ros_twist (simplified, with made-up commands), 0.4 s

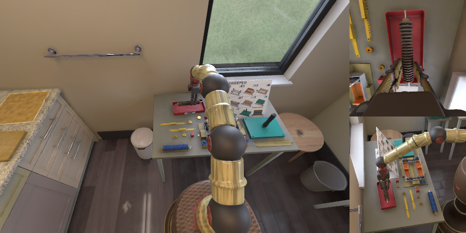R 788 -184 88, 0 -1 -100, 99 -14 0, 34. Base. Camera 54 169 951, 58 -16 -80, -27 -96 0

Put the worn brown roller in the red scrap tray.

twist: {linear: {x: -0.001, y: -0.002, z: -0.079}, angular: {x: 0.01, y: -0.01, z: 0.02}}
gripper: {position: 0.025}
cmd_vel: {linear: {x: 0.000, y: 0.000}, angular: {z: 0.000}}
